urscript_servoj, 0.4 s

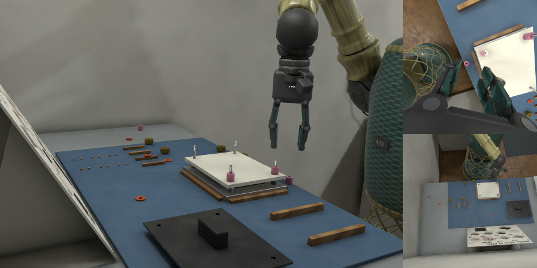R joints 150 4 49 112 -31 -53 -1, 551 125 111, 0 0 -100, 90 -44 0, 45. Torso joints 420. Base. Camera 990 931 342, -28 -93 -24, -96 28 3
servoj([2.6146, 0.0625, 0.8467, 1.9626, -0.5400, -0.9266, -0.0108])
rq_move(153)
set_torso([0.420])
set_base([0.000, 0.000, 0.0000])

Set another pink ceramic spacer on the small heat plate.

servoj([2.6779, 0.0363, 0.8095, 2.0072, -0.4559, -0.8843, 0.2054])
